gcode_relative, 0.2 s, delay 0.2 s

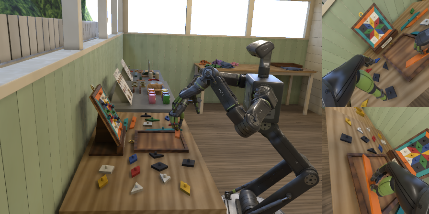R 507 152 83, -1 9 -100, 56 83 6, 6, tips 15 34 124, 24 54 125, 6 56 126, -10 42 57, -21 41 52. L 453 379 259, 0 0 -100, -100 0 0, 96, tips 15 12 123, 21 -106 124, 4 -106 125, -13 -107 122, -28 -104 102. Base. Camera 405 1772 666, 12 -95 -27, -99 -14 3

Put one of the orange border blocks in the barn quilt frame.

T1 G91 G1 X-2.4 Y7.2 Z-2.2 A-0.3 B-0.1 C1.1 S0.0
T1 M100 (little) -0.3 -0.2 1.3
